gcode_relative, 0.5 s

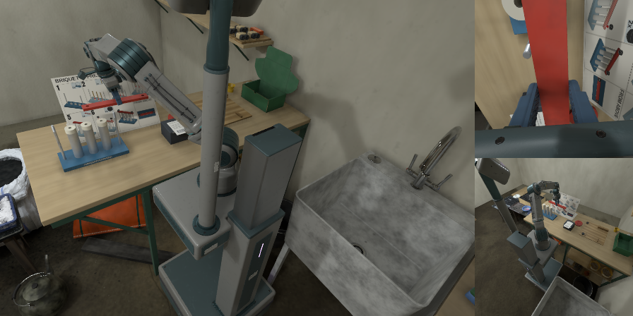R 608 149 233, -1 -18 -98, 100 -8 0, 34. Base. Camera -500 478 866, 54 -54 -65, -63 -77 11

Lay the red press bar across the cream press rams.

G91 G1 X-13.9 Y116.3 Z2.8 A0.1 B-0.3 C1.1 S23.5
